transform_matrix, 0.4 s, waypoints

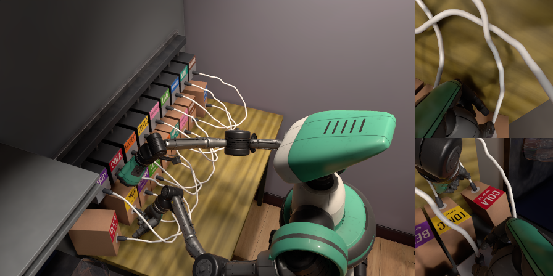R 689 -10 268, 72 -42 -56, 5 83 -56, 15, tips 15 26 124, 15 69 125, 6 43 73, -10 40 63, -21 39 58. L 629 93 56, 57 76 -32, -13 47 87, 3, tips 15 -34 124, 16 -60 125, 6 -44 73, -10 -40 65, -21 -40 59. Base. Camera 156 760 1264, 21 -70 -68, -96 -29 0
right matrix: -0.693 0.052 0.719 0.689 -0.370 0.830 -0.418 -0.010 -0.618 -0.556 -0.556 0.268; gripper: 0.015; thumb: 0.015 0.026 0.124; index: 0.015 0.069 0.125; middle: 0.006 0.043 0.073; ring: -0.010 0.040 0.063; little: -0.021 0.039 0.058
left matrix: -0.811 -0.130 0.570 0.629 0.456 0.470 0.756 0.093 -0.366 0.873 -0.322 0.056; gripper: 0.003; thumb: 0.015 -0.034 0.124; index: 0.016 -0.060 0.125; middle: 0.006 -0.044 0.073; ring: -0.010 -0.040 0.065; little: -0.021 -0.040 0.059
base: 0.000 0.000 0.000

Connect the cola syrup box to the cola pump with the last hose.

right matrix: -0.697 0.051 0.715 0.689 -0.369 0.830 -0.419 -0.007 -0.615 -0.556 -0.559 0.272; gripper: 0.017; thumb: 0.014 0.024 0.124; index: 0.015 0.069 0.126; middle: 0.006 0.043 0.074; ring: -0.010 0.040 0.065; little: -0.021 0.039 0.059
left matrix: -0.810 -0.126 0.572 0.632 0.463 0.461 0.757 0.090 -0.359 0.878 -0.316 0.057; gripper: 0.016; thumb: 0.015 -0.025 0.124; index: 0.015 -0.068 0.125; middle: 0.006 -0.044 0.074; ring: -0.010 -0.041 0.066; little: -0.021 -0.039 0.060
